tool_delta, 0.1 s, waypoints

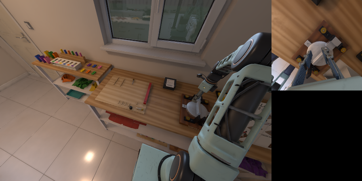R 483 580 431, 0 100 0, 81 0 59, 42. Base. Camera 730, 0 75 66, 100 0 0

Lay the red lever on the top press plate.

R545479503500500427500 B500500500
